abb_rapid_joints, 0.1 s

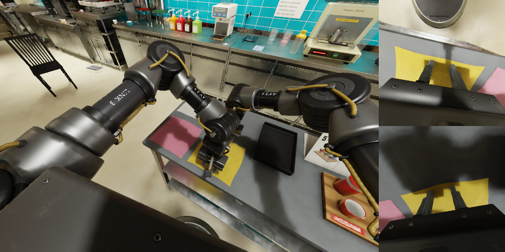R joints 96 -8 -126 67 -57 20 0, 577 -14 18, 0 0 -100, -21 -98 0, 41. L joints 98 -2 -119 112 -60 -3 9, 392 28 18, -1 1 -100, 21 98 0, 39. Torso joints 780. Base. Head 20 49. Camera 124 27 593, 62 23 -75, 34 -94 0
T_ROB_R: MoveAbsJ [96.2,-7.6,-126.4,66.8,-57.2,19.7,0.2], vmax, fine, tool0;
T_ROB_R: g_MoveTo 41.4;
T_ROB_L: MoveAbsJ [97.9,-1.7,-119.2,112.0,-59.9,-2.5,8.9], vmax, fine, tool0;
T_ROB_L: g_MoveTo 38.9;
Set_torso [780.3];
Set_base [0.0,0.0,0.0];
Set_head [20.0,48.8];

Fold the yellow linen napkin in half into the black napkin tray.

T_ROB_R: MoveAbsJ [95.5,-7.9,-126.8,66.1,-56.8,19.5,-0.1], vmax, fine, tool0;
T_ROB_L: MoveAbsJ [97.1,-1.9,-119.6,111.4,-59.7,-3.2,8.4], vmax, fine, tool0;
Set_base [0.3,0.0,0.0];
